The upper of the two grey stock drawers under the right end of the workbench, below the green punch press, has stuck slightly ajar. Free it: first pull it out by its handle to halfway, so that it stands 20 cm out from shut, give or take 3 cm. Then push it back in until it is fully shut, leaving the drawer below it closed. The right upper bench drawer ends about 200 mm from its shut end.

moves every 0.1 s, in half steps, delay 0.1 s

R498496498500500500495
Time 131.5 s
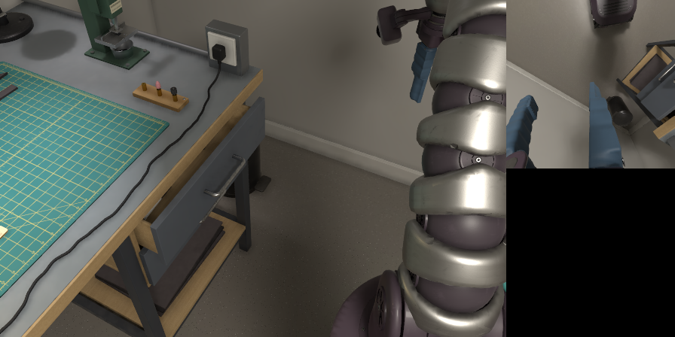C547 R592674466500600500404500472116e581566415

R484500491501504504500
R462508483503508507490
R438514475507514513500
R419518470508518519491
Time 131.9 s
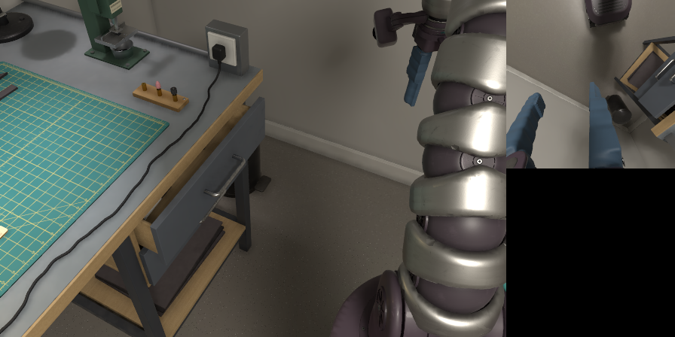C547 R587676464497600501403497476103e581565414

R406522465506520523500
R400522464508522523491
R398526464509524525500
R398526464509524527491
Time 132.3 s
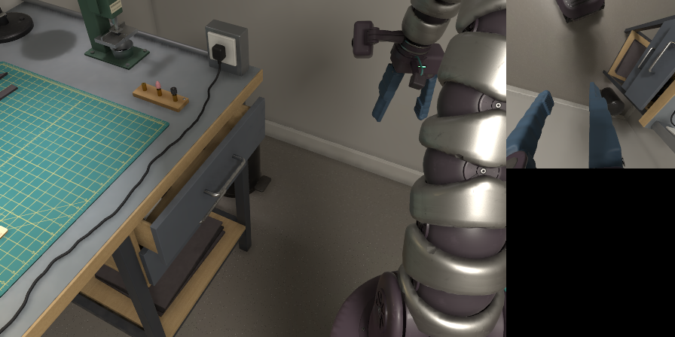C547 R567682457483598509402484491085e580563407

R398524466509524527500
R396526467509524527491
R396528469509524525500
R398528468509524525491
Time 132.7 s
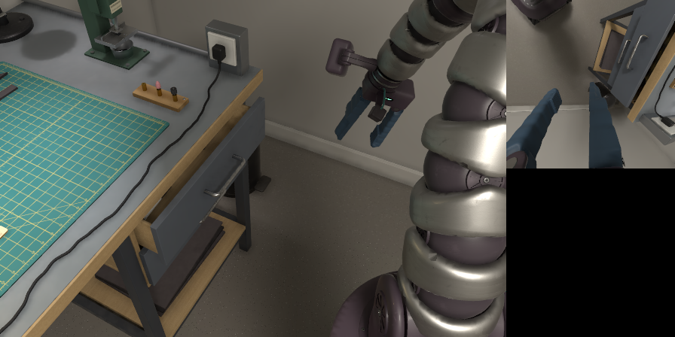C547 R545688450468593520406466507068e580566400

R398528468509522527500
R399528470509522527491
R400528476509524527500
R400532478511524526500
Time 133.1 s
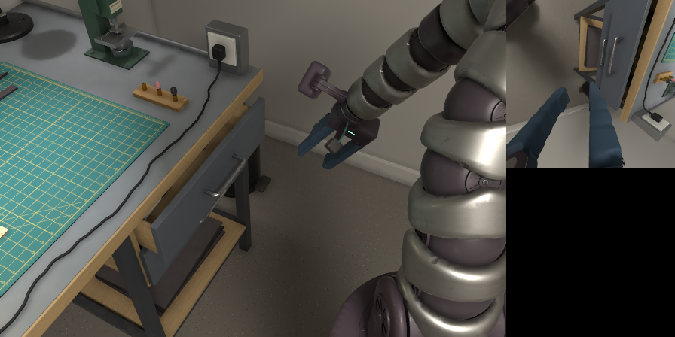C547 R524696444458585532416450520051e581576397

R399536482511522526500
R402540488511524524500
R411538494508522523500
R432532505508520521500
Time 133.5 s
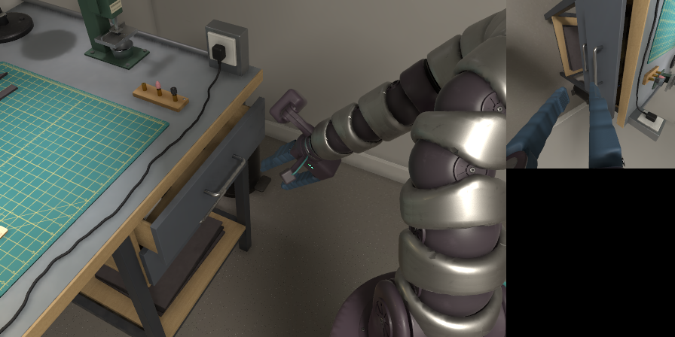C547 R502704441451575545430435530051e582600397

R453528509507514515500
R471522509506510511500
R483512507e477512519
Re481494518
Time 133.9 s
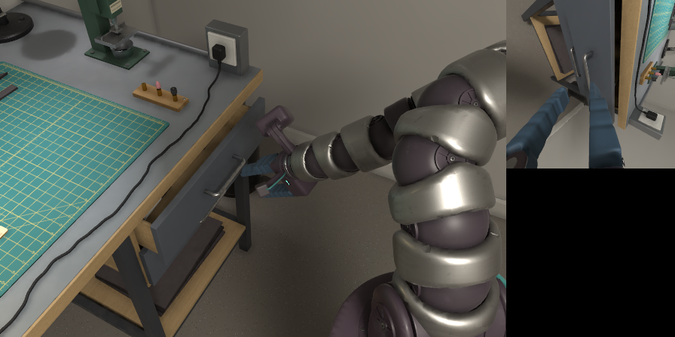C547 R493710443448567552440427533051e580619396

R498500500500502500500
R500498498
hold
hold
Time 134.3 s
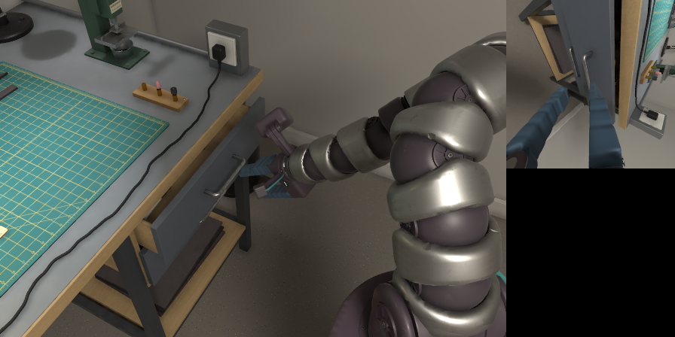C547 R493711443448567553440427534051e578619398

hold
R499496496
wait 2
R498500500500500500494
R486514513e476502513
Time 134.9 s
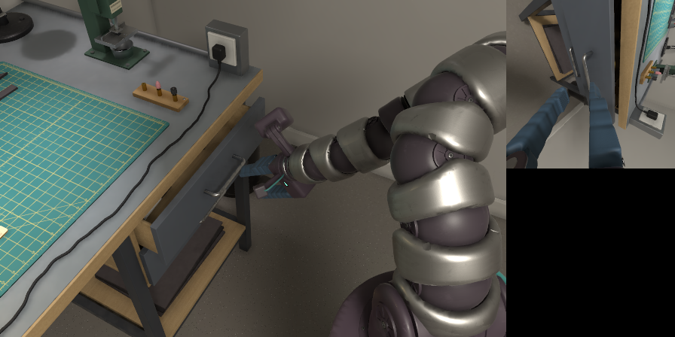C547 R493711443448567553440427534051e578618398

R472530526500500500489e448506526
R464540535e431510531
R463542540502500500497e423514533
R464538537e426514526
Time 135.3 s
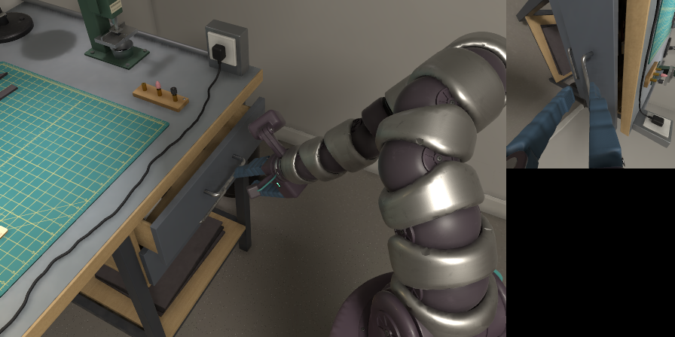C547 R487717448447567552440427534037e569620403

R467534531e429510522
R478526524e437504522
R485518515502504498466e445500521
R494508509e462498515
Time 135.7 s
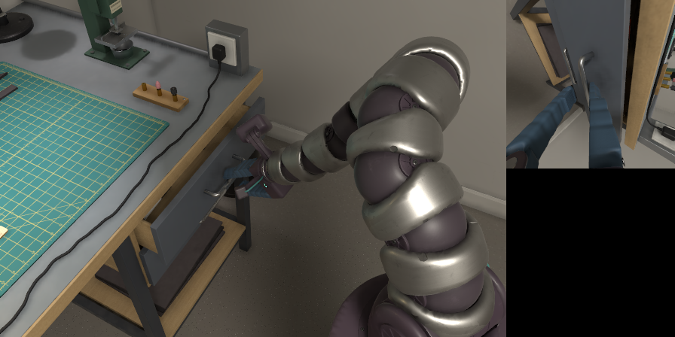C547 R481725455447567552440427533034e556624407

R500504500e479498510
hold
hold
hold
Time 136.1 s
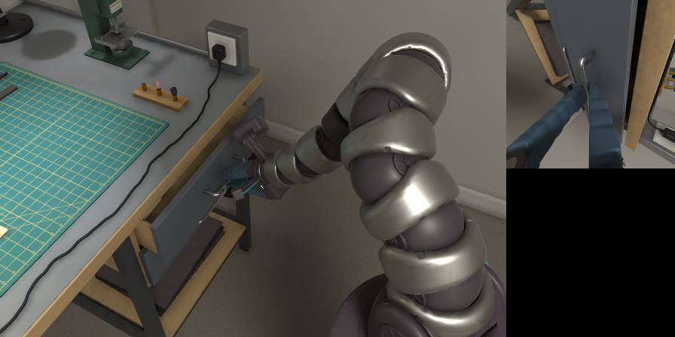C547 R480727456447566553440427532011e552623409

R513498492
R524498485e519494505
R541498478
R552498472
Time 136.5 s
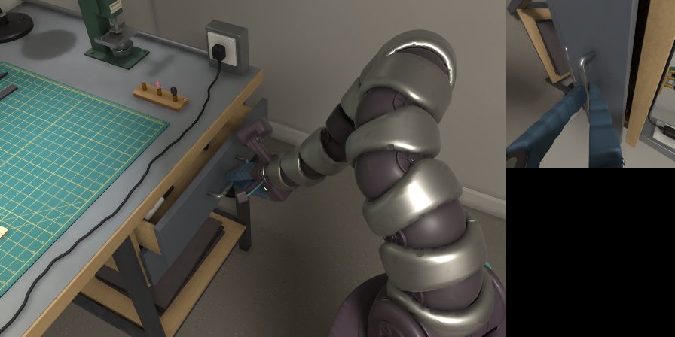C547 R483727454448566554440426532011e554624410

R559498467
R561498466
R561498466
R559498468
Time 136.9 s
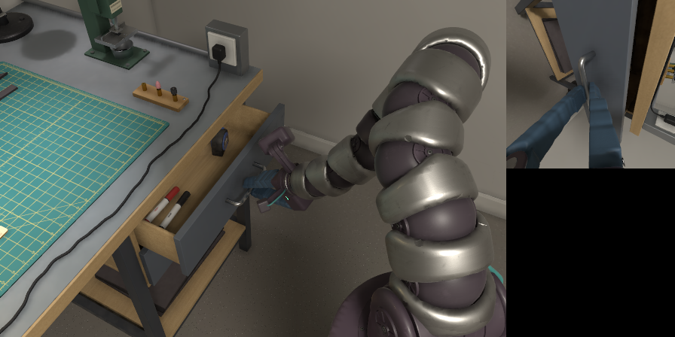C547 R495727447447566554441426532011e567625408

R554500472
R546500475
R537500481
R526500487
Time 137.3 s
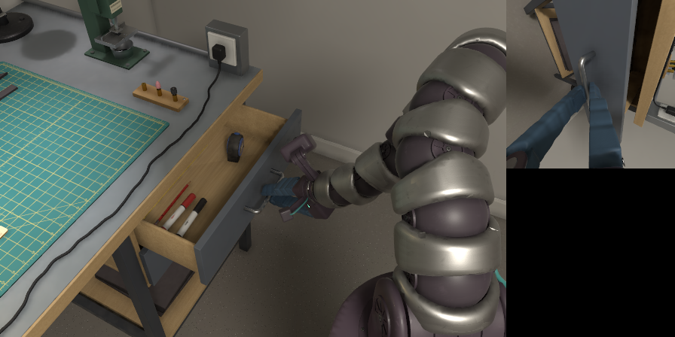C547 R506727441447566554441426532011e580626405

R515500493
hold
hold
hold
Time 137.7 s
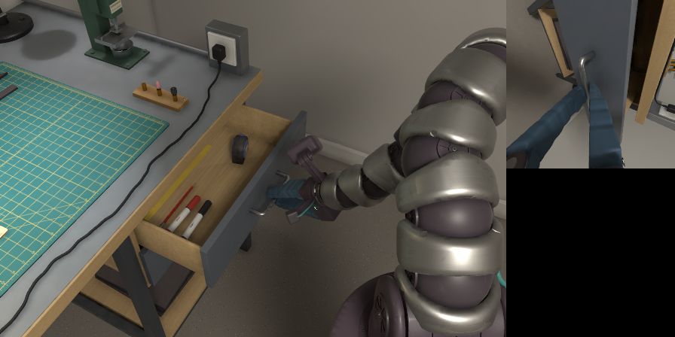C547 R508727440448566553440427532011e583626404

hold
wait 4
R485500509
R467500520
R443498533e441496513
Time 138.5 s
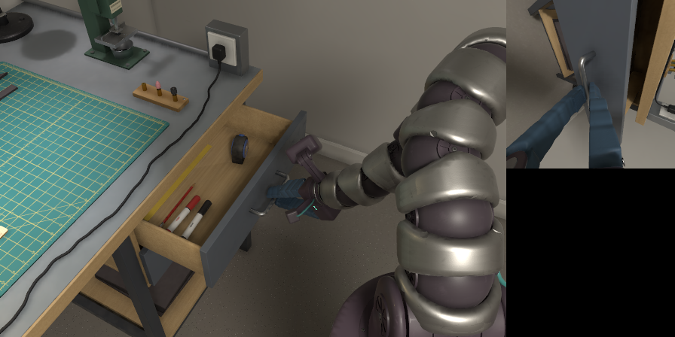C547 R508727440447567553440427533011e582626405

R430498540e427496514
R421498543e415496514
R419498546
R417500546e393494516
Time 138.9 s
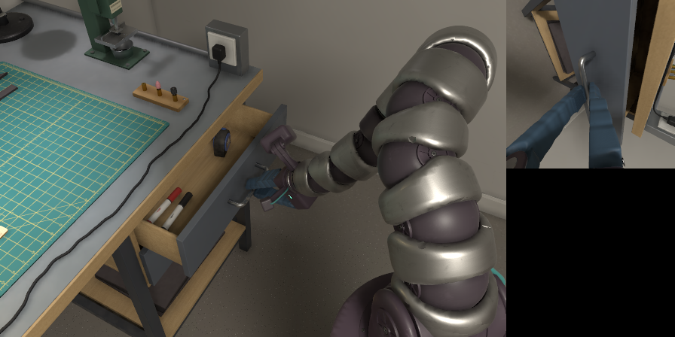C547 R493727448448568552439428533011e566623409

R417498546e383490518
R425498543
R434498537
R448498528
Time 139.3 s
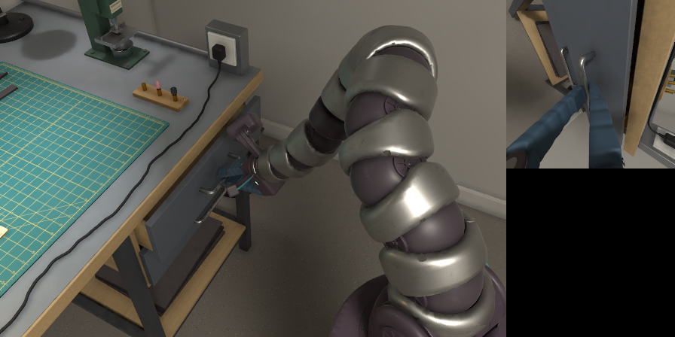C547 R475727459448568552439428533011e542620412

R459498522
R472498515
R483498509
R493498503
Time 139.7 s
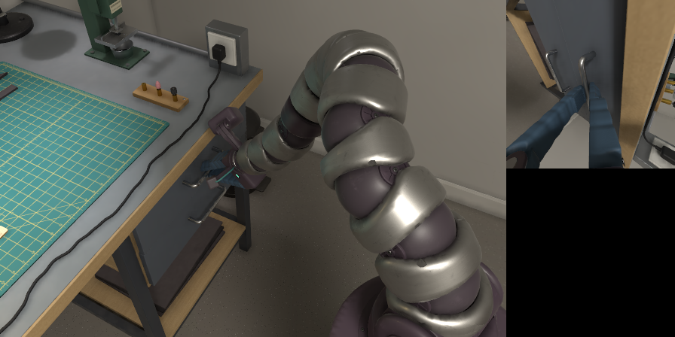C547 R465727464448568552439428533011e530620412

hold
hold
R498498502500502502515
hold
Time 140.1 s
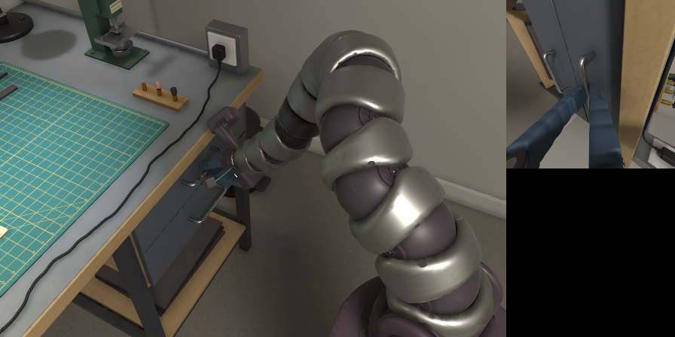C547 R465727464448567552439428533011e529620412

hold
R500498498
R505488493500502500529
R513470483
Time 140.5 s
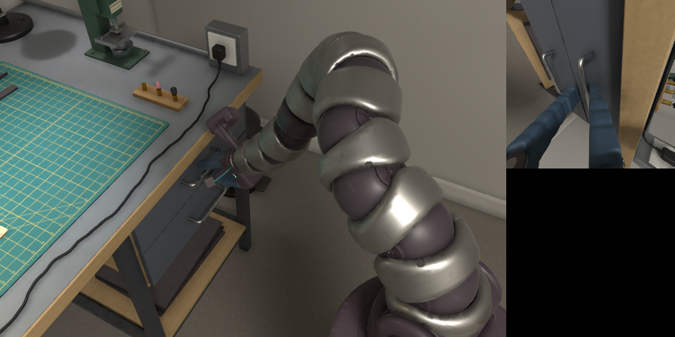C547 R464727464448567553440427533029e529620412

R527450470500500500540
R545434457500498502534
R553426445498498502540
R551430446498496502528
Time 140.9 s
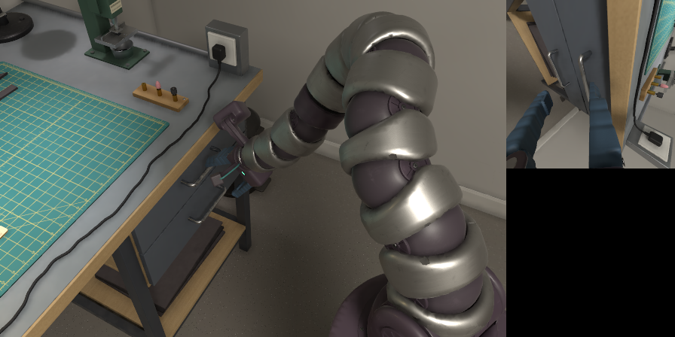C547 R472716457449567554440428534092e538612411

R544436453498496502500
R537450458
R525462473
hold
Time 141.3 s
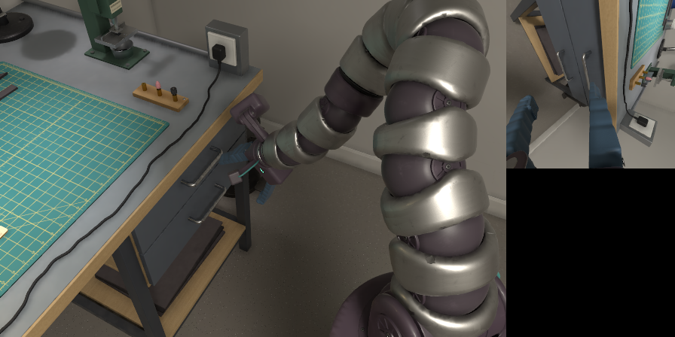C547 R481704447449567554440427533116e550600406

R502494498
hold
R502496498
hold
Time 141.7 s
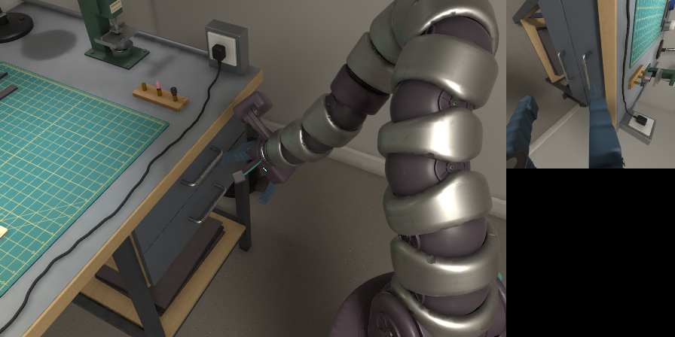C547 R481703447448567553440427533116e552599405

hold
hold
hold
hold
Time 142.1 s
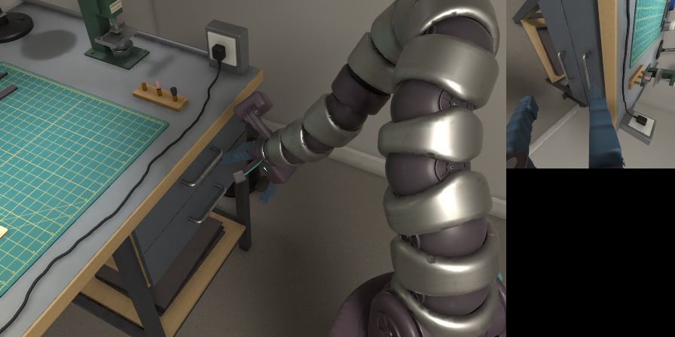C547 R482703447448567553440427533116e553599405

hold
hold
hold
hold
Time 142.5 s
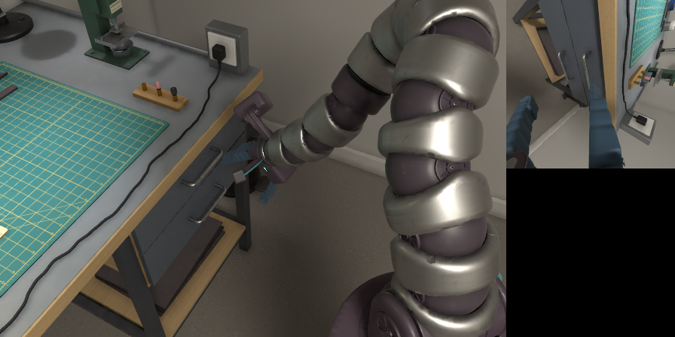C547 R482703447448567553440427533116e553599405

done
